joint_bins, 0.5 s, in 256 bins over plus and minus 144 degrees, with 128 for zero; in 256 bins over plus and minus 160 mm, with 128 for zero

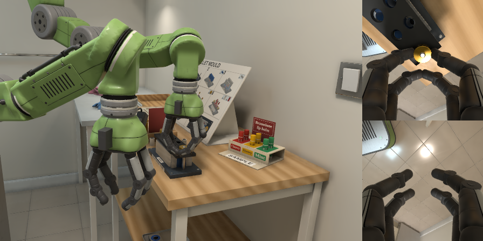R joints 11 19 -5 103 108 161 110, 495 -276 74, 0 0 -100, 98 -21 0, 28, tips 18 -22 147, 18 22 147, -18 22 147, -18 -22 147. L joints -25 25 34 38 139 120 -29, 576 -29 74, 0 0 -100, 97 -22 0, 19, tips 19 17 146, 18 -18 146, -18 -5 142, -18 5 142. Torso joints 825. Base. Camera 649 -741 346, -11 96 -26, 99 12 4

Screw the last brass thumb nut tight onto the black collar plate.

128 128 128 128 128 128 128 58 128 128 128 128 128 128 128 128 128 128 128 128 128 127 129 127 128 128 120 10 128 128 128 129 128 127 128 128 128 128 128 128 128 128 128 128
